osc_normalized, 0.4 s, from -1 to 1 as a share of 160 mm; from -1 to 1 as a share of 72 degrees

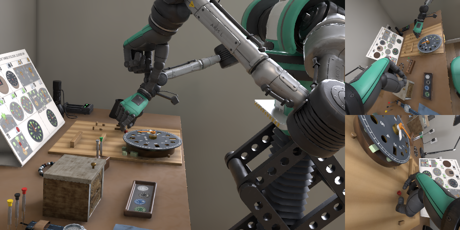R 485 -251 801, 38 -16 -91, 37 93 0, 13, tips 17 27 107, 18 67 107, 6 43 73, -10 40 63, -21 38 58. L 402 234 1062, 0 0 -100, -57 82 0, 0, tips 14 -41 123, 18 -52 126, 6 -44 68, -10 -42 60, -21 -40 54. Base. Camera 386 1011 1206, -5 -97 -26, -99 3 10

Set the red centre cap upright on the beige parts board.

[-0.016, 0.016, 0.006, 0.156, 0.390, 0.016, 0.71, 0.000, 0.000, 0.000, 0.000, 0.000, 0.000, 0.000, 0.000, 0.000, 0.001, -0.002, 0.016, -0.005, 0.003, 0.013, 0.000, 0.000, 0.000, 0.000, 0.000, 0.000, 1.00, 0.000, 0.000, 0.000, 0.000, 0.000, 0.000, 0.000, 0.000, 0.000, 0.000, 0.000, 0.000, 0.000, 0.000, 0.000, 0.000, 0.000, 0.000]
